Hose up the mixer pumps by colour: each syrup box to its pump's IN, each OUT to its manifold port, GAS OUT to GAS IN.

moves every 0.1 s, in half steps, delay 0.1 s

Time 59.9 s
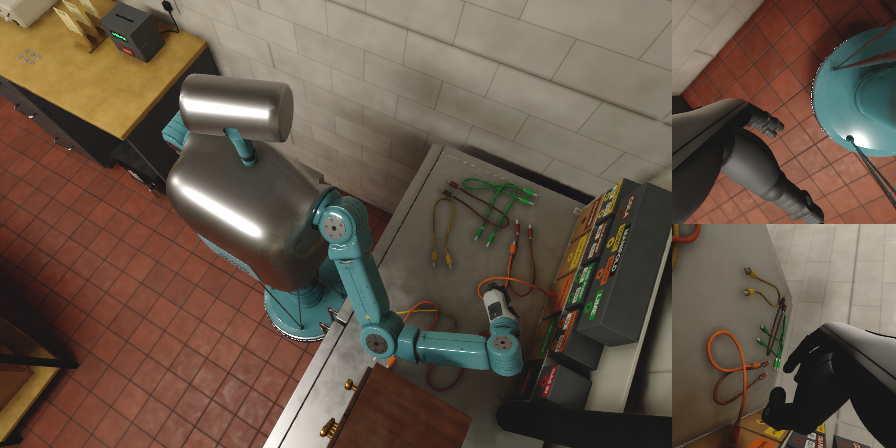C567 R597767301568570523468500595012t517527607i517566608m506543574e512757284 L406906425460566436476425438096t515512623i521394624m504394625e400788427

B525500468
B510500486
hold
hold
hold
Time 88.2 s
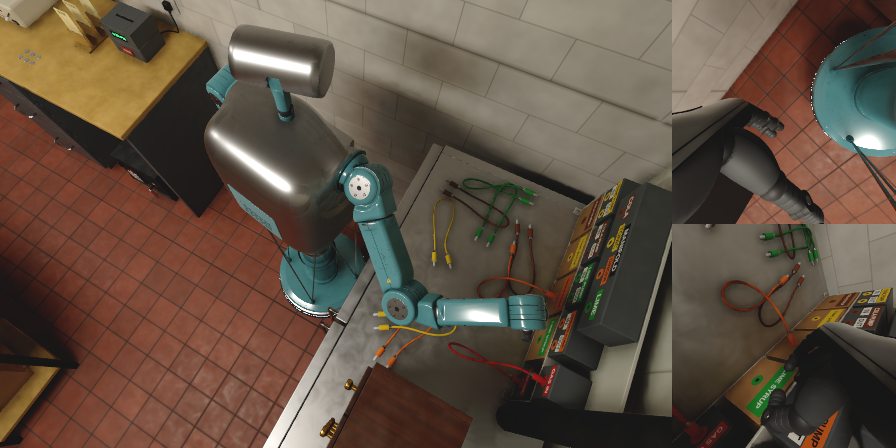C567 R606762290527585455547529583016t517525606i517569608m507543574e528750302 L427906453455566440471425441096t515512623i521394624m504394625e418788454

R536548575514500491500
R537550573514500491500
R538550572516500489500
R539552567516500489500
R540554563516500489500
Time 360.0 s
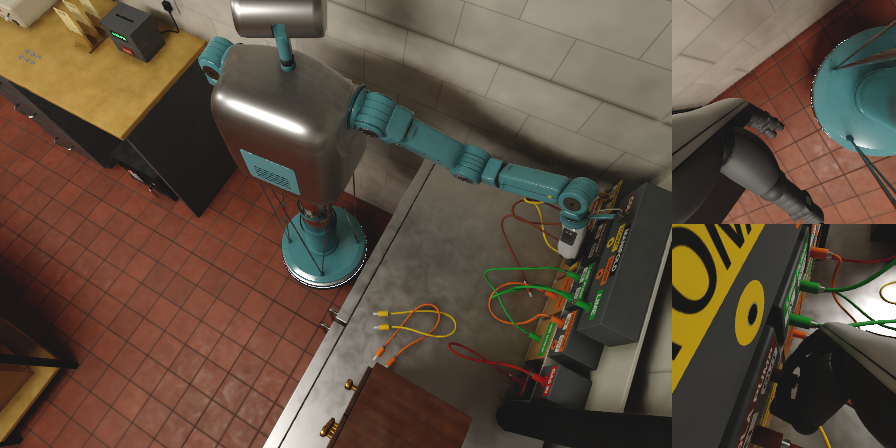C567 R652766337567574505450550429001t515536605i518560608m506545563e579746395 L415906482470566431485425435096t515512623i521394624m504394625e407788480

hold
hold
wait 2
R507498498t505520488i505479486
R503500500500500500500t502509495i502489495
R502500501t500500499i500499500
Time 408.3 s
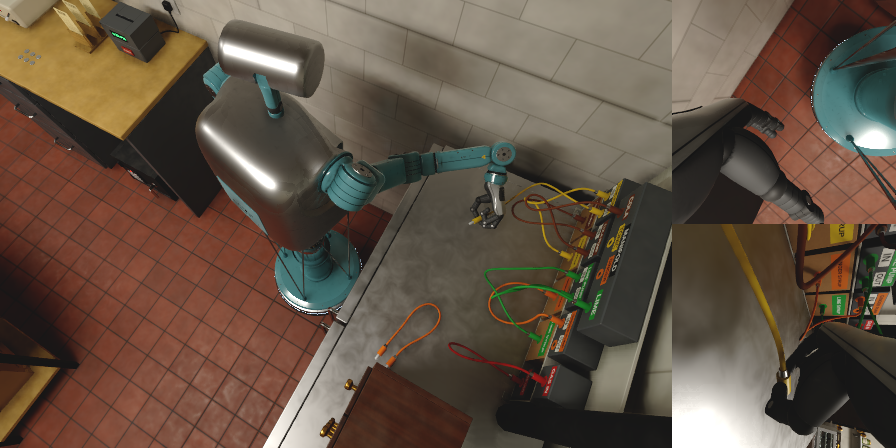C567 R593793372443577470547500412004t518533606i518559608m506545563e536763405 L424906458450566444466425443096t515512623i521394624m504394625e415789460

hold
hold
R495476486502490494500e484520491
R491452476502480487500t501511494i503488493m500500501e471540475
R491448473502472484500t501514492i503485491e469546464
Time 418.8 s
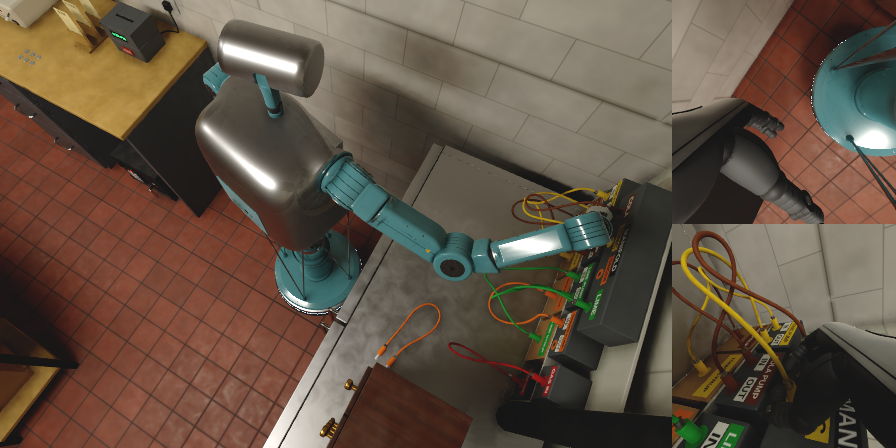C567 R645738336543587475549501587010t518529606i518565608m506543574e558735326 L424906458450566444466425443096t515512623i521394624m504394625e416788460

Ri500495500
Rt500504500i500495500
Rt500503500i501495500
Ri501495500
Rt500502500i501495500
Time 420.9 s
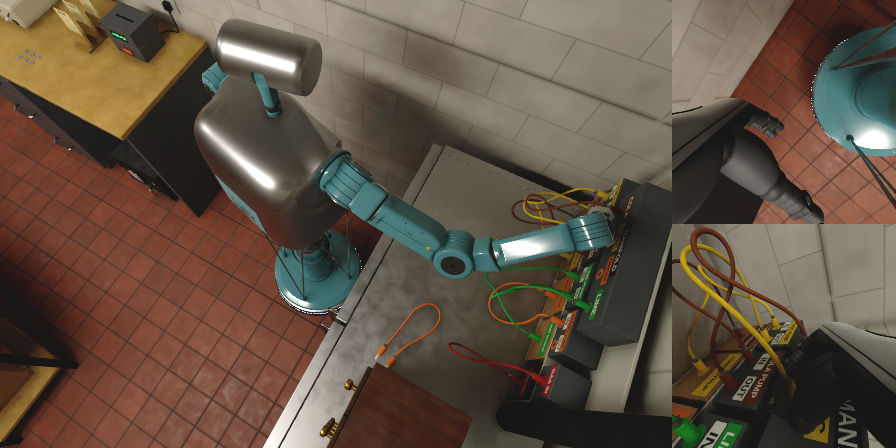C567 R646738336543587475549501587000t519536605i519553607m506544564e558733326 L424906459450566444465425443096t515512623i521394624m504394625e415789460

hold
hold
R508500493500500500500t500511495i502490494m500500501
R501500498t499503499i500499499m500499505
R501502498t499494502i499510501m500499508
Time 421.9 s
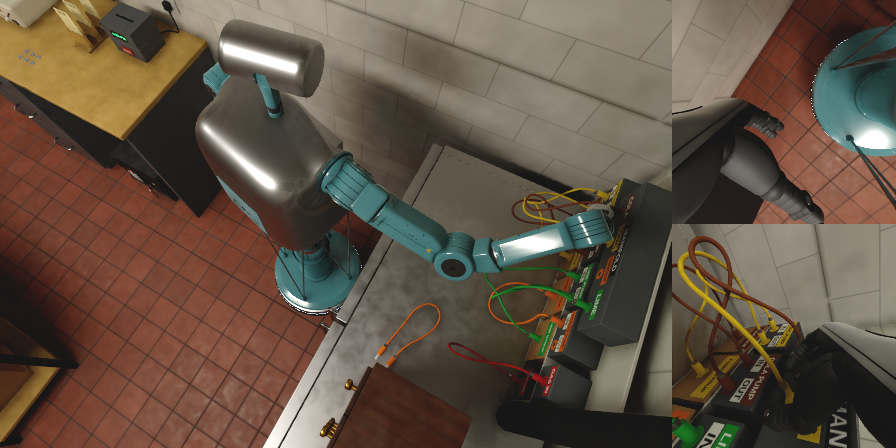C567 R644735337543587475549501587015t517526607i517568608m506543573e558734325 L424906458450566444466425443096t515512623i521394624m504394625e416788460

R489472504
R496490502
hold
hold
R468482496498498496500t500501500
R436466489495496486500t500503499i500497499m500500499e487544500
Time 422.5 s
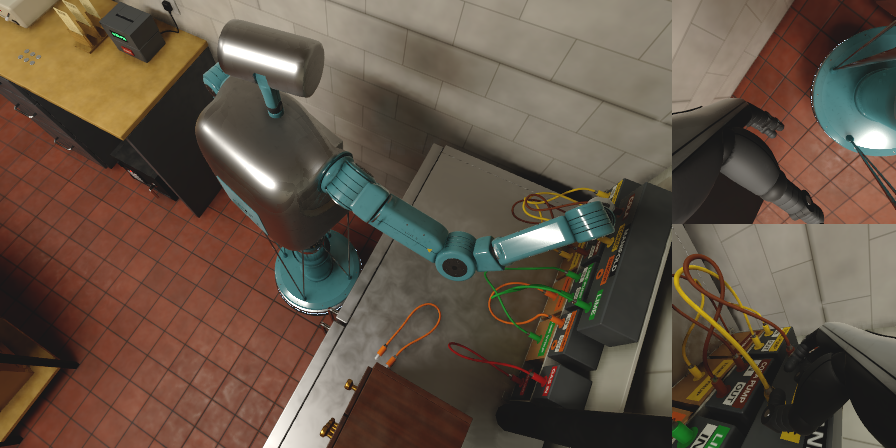C567 R642730338543587475549501587015t517526607i517568608m506544574e558731325 L424906458450566444466425443096t515512623i521394624m504394625e416788460

R417464480494496475500t500502500i500498500m500499500
R412472471493498467500t500503499i500497499m500500499
R410482457492498464500t501500500i500500501m500500501e460576503
R410492450494500465500i500501500e445572486
R409502441497502465500t500499500e430570477
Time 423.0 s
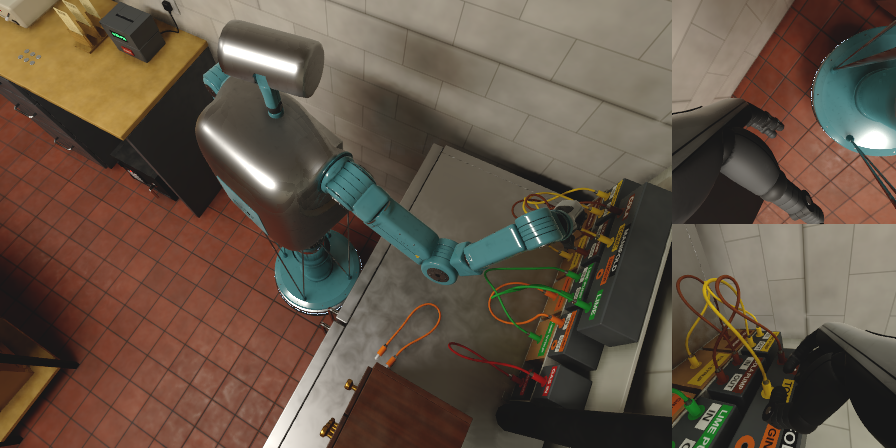C567 R620721331566570472545493589011t518528606i517565608m506544574e549752325 L424906458450566444466425443096t515512623i521394624m504394625e415789460

R410510434499502464500e424574488
R414518428503506467500e423574502
R421528425506508469500e425572513
R428538423507510470500
R434546422509514474500
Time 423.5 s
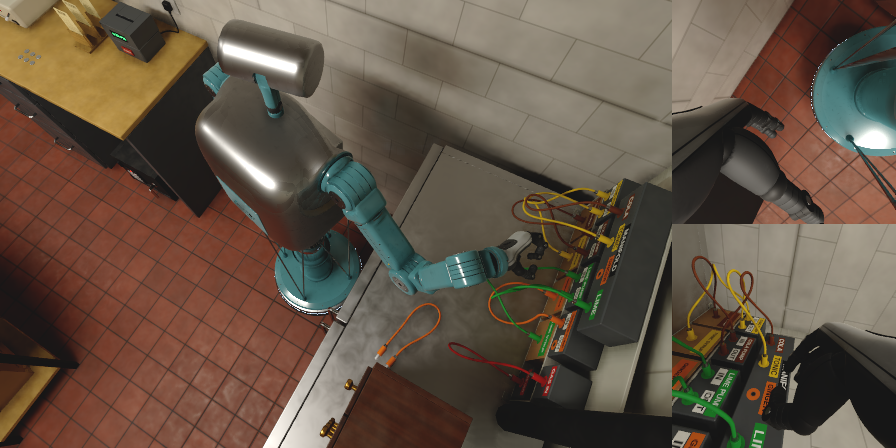C567 R600724315582550470545479587012t517528606i517566607m506544574e533767325 L424906458450566444466425443096t515512623i521394624m504394625e415789460

R439554421513516480500
R445558423518520483500
R447562427520524487500
R448564430520526493500e477526540
R451564435521528498500
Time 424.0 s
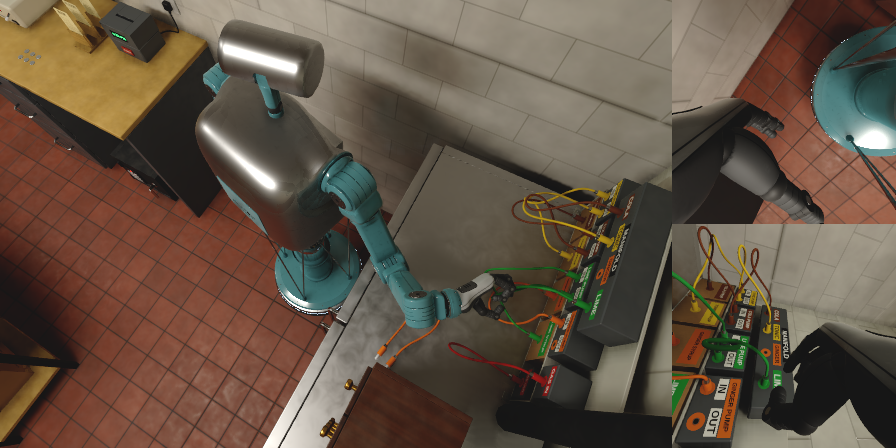C567 R583739293584538461553457573012t517528606i517566607m506544574e520781338 L424906458450566444466425443096t515512623i521394624m504394625e415789460

R453562442522532501500
R455558451519532504500
R459552459518530506500
R475532476512520504500
hold
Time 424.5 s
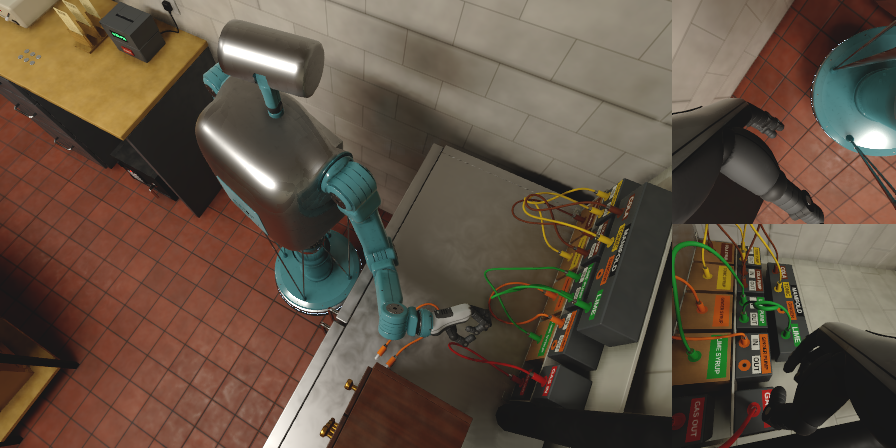C567 R570755279571548448570447548012t517528606i517566607m506544574e516785345 L424906458450566444466425443096t515512623i521394624m504394625e415789460

hold
R500500500
Re512498501
Re534490505
Re554482508
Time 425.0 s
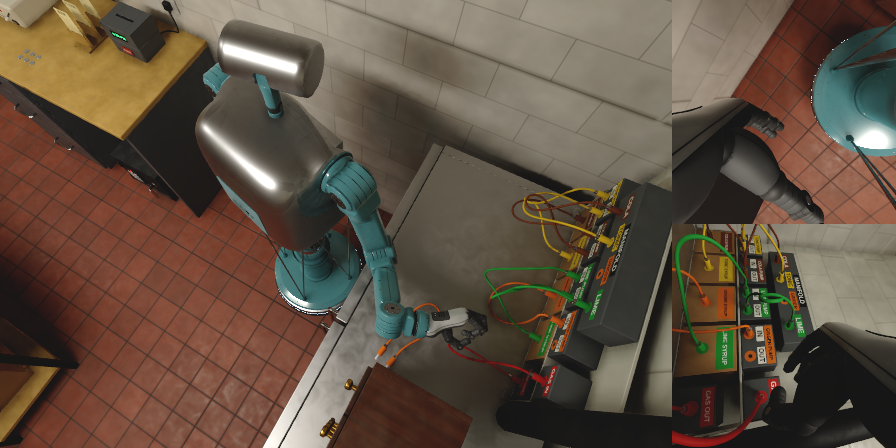C567 R570755278570548447571447546012t517528606i517566607m506544574e517785346 L424906458450566444466425443096t515512623i521394624m504394625e415789460

Re564476508
Re562474507
Re543480503
hold
hold
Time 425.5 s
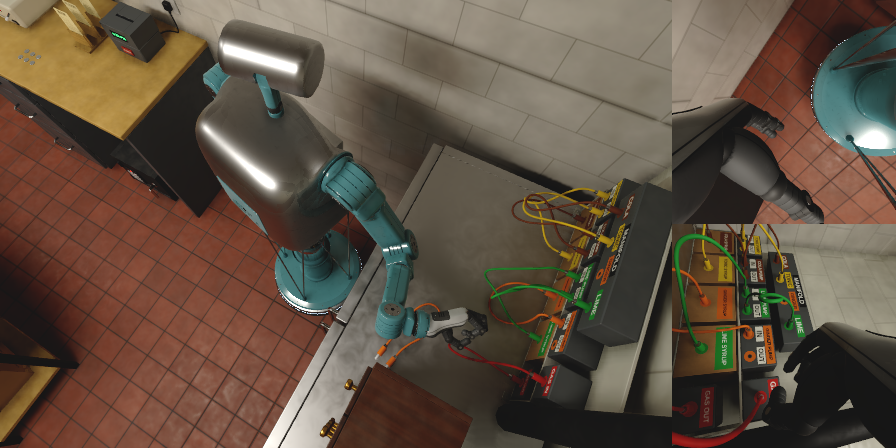C567 R570755279570548447571447546012t517528606i517566607m506544574e531779348 L424906458450566444466425443096t515512623i521394624m504394625e415789460

hold
R484518488506514505500t499496500i499504500e474514508
R465538476513526510500t499490502i499509500e464522518
R455546476516532512500t498485505i498514505
R456544479516534512500t497484512i498517513
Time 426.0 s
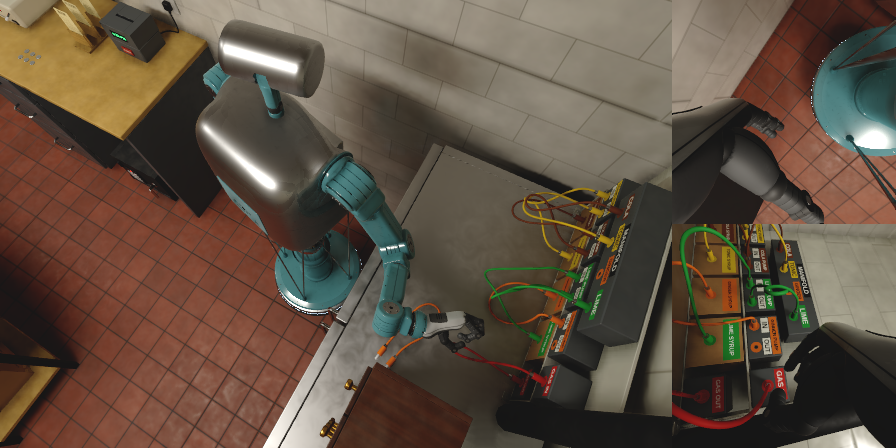C567 R565761275561555443578448534022t517521607i517573608m506544574e526782351 L424906458450566444466425443096t515512623i521394624m504394625e415789460

R456540485516534512500t498488512i499511512
R457538487515532514500i500506507
R457536490514532515500
R456534492514532515500e507500528
R458534496512532517500t501500500e511498528
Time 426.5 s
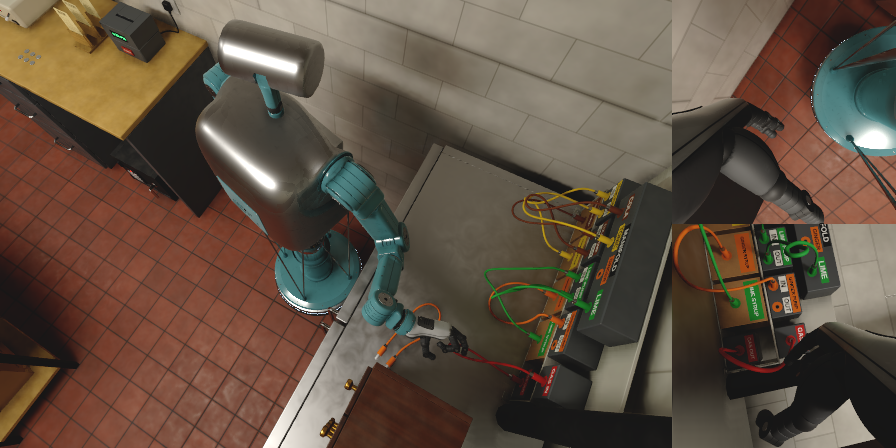C567 R552772271535569436590456502044t514507620i515587621m506544574e526783358 L424906458450566444466425443096t515512623i521394624m504394625e415789460

R458532496511532516500
R460530497510532517500
R460530497510534517500
R460528497510534517500
R460528497508532519500
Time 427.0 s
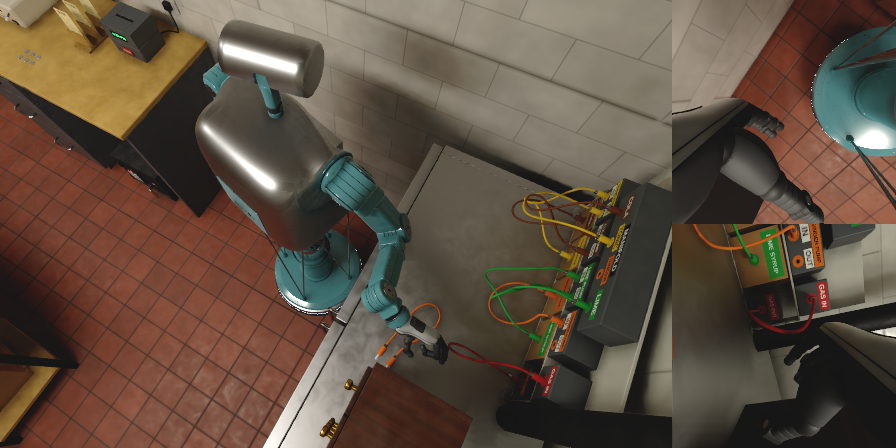C567 R540780270504578438591471470044t515507620i515587621m506544574e528783365 L424906458450566444466425443096t515512623i521394624m504394625e415789460

R460528497508532519500e520490520
R460528497508532519500e524486518
R461528495507532520500
R462530494507532520500
R462530491507532520500
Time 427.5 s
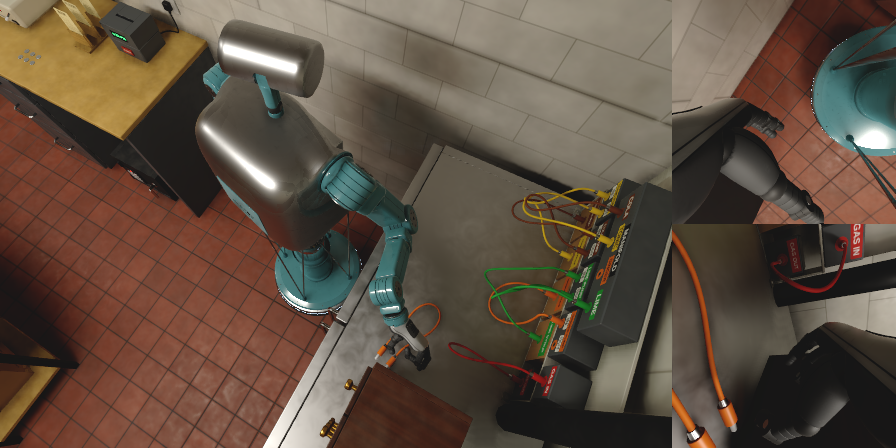C567 R529787270476581446583488445044t515507620i515587621m506544574e532780369 L424906458450566444466425443096t515512623i521394624m504394625e415789460

R464528491506528519500
R478518493503518512500
hold
hold
hold
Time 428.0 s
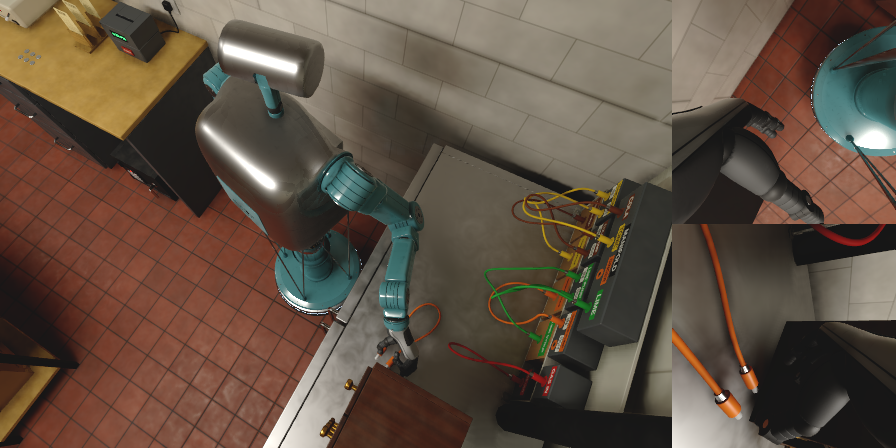C567 R521793269456579456571500430044t515507620i515587621m506544574e536778370 L424906458450566444466425443096t515512623i521394624m504394625e415789460

R518508493492500491500
R532518487485500484500
R526528489490500487500
R511532496
R501530498498500499500
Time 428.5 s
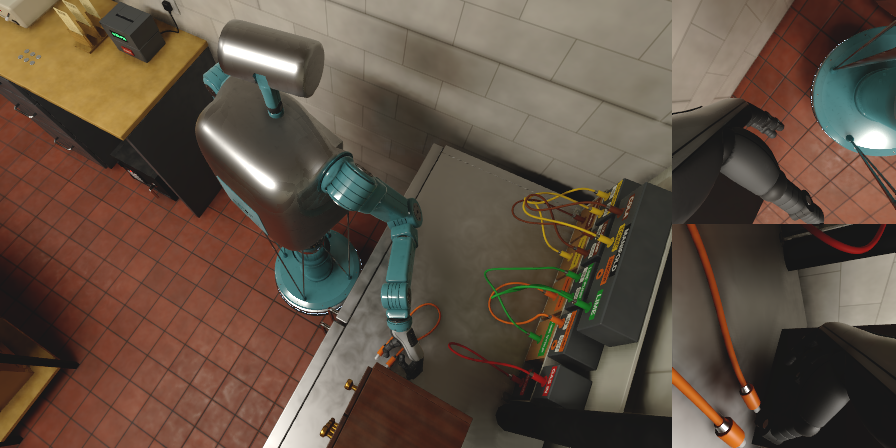C567 R526797266462579451571490430044t515507620i515587621m506544574e534779373 L424906458450566444466425443096t515512623i521394624m504394625e415789460

R498524503
R493514510
R488506513
R484502515t499499500e495500514
R481500518
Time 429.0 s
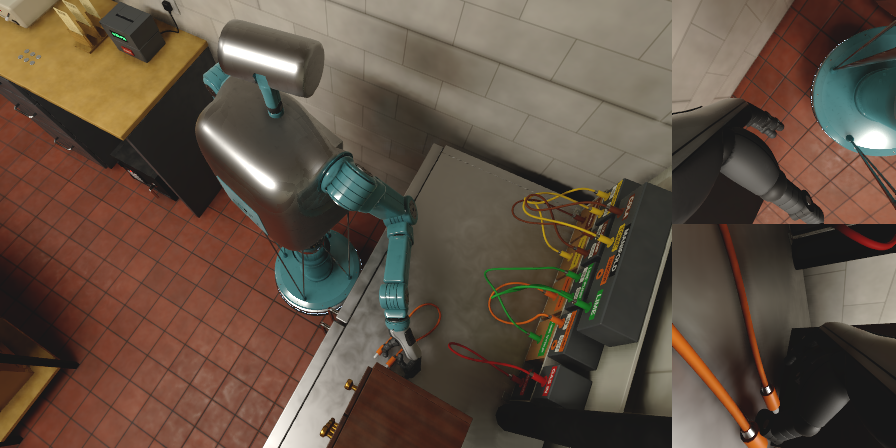C567 R524801268463578450571489430043t514507620i515587621m506544574e532780377 L424906458450566444466425443096t515512623i521394624m504394625e415789460

R481500518
R484498515t501501498i500497496
R490486507t501504498i500497500
R498474499t502512499i501489500m500500498
R502470494t502524495i502478496m500500497
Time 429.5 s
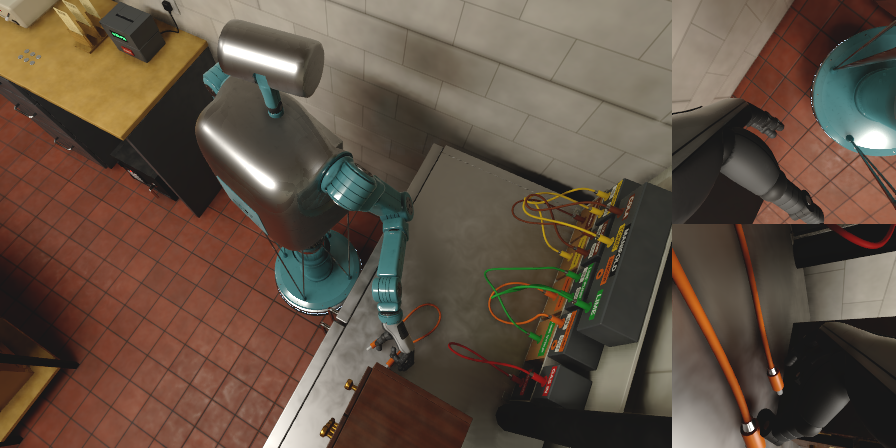C567 R520799272463578450571489430040t515509619i515585620m506544574e530780378 L424906458450566444466425443096t515512623i521394624m504394625e415789460

R503472492502500501500t500501493i500498491m500500501
R502478491508500509500t500499488i500501488m500500502
R503484490514500515500t500497491i500503492
R503490492512500511500t501505495i501494496
R502494494t501508498i501494499
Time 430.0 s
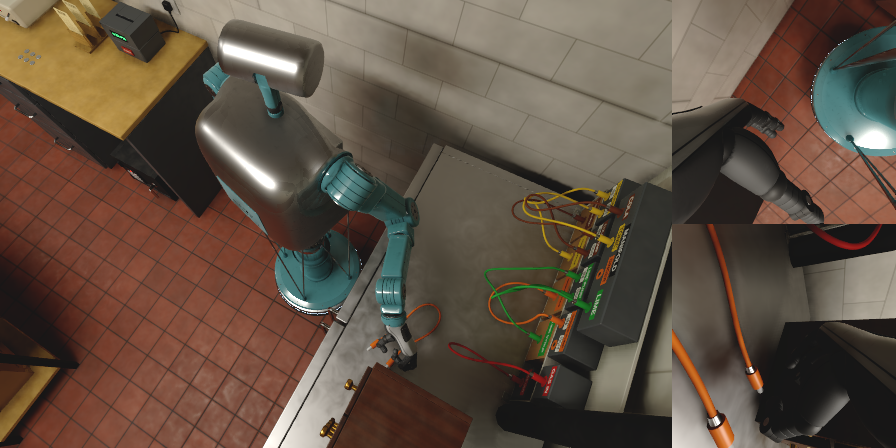C567 R521793270457579455571499430025t516519607i516574608m506544575e535779371 L424906458450566444466425443096t515512623i521394624m504394625e415789460

R500498497t501503500i501495500
R500500497i500496500
Rt500499500i500497500
Rt500502500
Rt500504500
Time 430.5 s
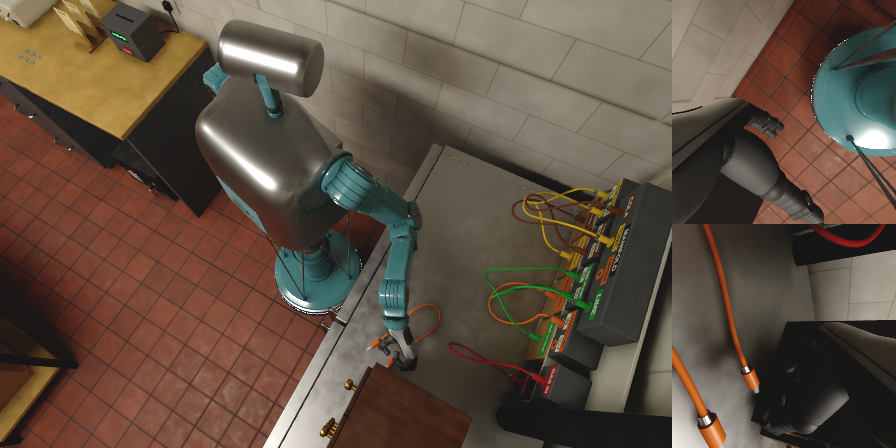C567 R521793269457579456571500430017t517524607i517567608m506544575e535779370 L424906458450566444466425443096t515512623i521394624m504394625e415789460

Rt500507498i501492497m500500498
R500504500t500501500i500499500m500500499
R498528499t501503499i501497499
R498552499t500499500i499504501m500500501e491504518
R499552502t500499500e491502518
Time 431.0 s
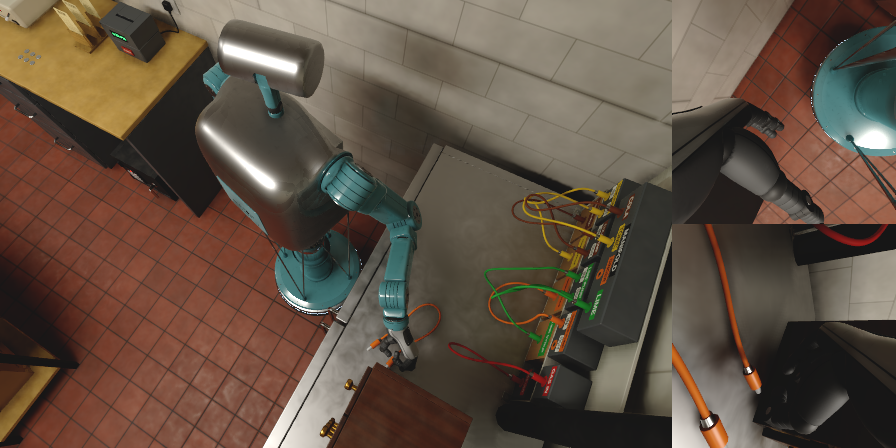C567 R521797269457579456571500429009t517529606i518563607m506544573e533779372 L424906458450566444466425443096t515512623i521394624m504394625e415789460

R499538502e492502514
R500524500e492504507
R500516500e494504505
R500510500e496502502
R500506500e499500502
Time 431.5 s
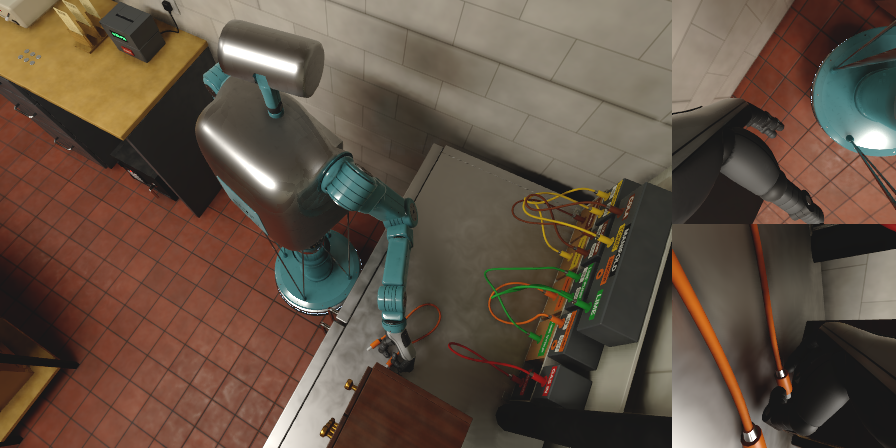C567 R521805269457579456571500429012t517528606i517566607m506544574e532780374 L424906458450566444466425443096t515512623i521394624m504394625e415789460

Re499500502
Ri500500501
Rt501500501
hold
Rt501502501i500498501
Rt501505500i501495500
hold
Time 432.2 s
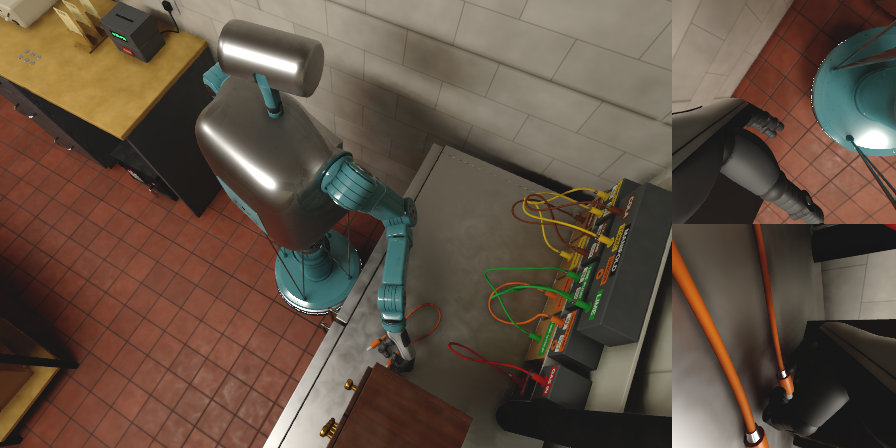C567 R521805269457579456571499429011t517528606i517565608m506544574e532780374 L424906458450566444466425443096t515512623i521394624m504394625e415789460

Ri501495500
Ri500495500
Rt500501500
Rt500500499i500498499
Rt501505497i501494497m500500497
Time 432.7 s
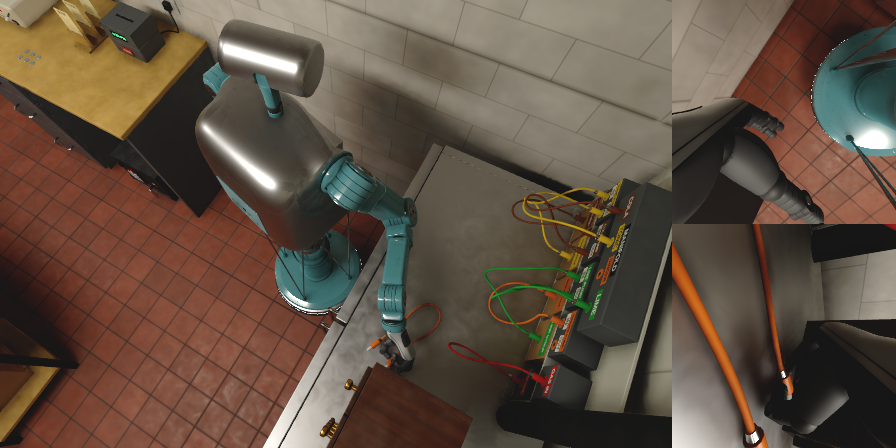C567 R521805269457579456571499429005t517532606i518560608m506544574e532780374 L424906458450566444466425443096t515512623i521394624m504394625e415789460

Rt501511495i502489494
Rt501512495i502489494m500500497
Rt501513495i502487494m500500497
R500496500m500500497
R500488500t502512494m500500497
